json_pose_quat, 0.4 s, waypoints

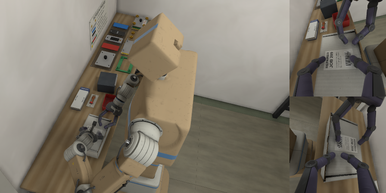R 257 -43 84, 35 57 -74, 91 -3 40, 13, tips 0 -14 145, 0 15 146. L 301 13 86, 10 -70 -70, -98 4 -18, 64, tips 0 40 146, 0 -40 147. Base. Camera 18 675 1242, 4 -65 -76, -97 -21 13
{"right": {"position": [0.257, -0.043, 0.084], "rotation": [0.067, -0.627, -0.691, -0.352], "gripper": 0.013, "thumb": [0.000, -0.014, 0.145], "index": [0.000, 0.015, 0.146]}, "left": {"position": [0.301, 0.013, 0.086], "rotation": [0.211, 0.614, -0.689, 0.322], "gripper": 0.064, "thumb": [0.000, 0.040, 0.146], "index": [0.000, -0.040, 0.147]}, "base": [0.000, 0.000, 0.000]}

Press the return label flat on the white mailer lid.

{"right": {"position": [0.261, -0.047, 0.097], "rotation": [0.065, -0.633, -0.688, -0.349], "gripper": 0.023, "thumb": [0.000, -0.025, 0.148], "index": [0.000, 0.018, 0.147]}, "left": {"position": [0.300, 0.017, 0.100], "rotation": [0.210, 0.614, -0.691, 0.319], "gripper": 0.071, "thumb": [0.000, 0.048, 0.146], "index": [0.000, -0.043, 0.147]}}
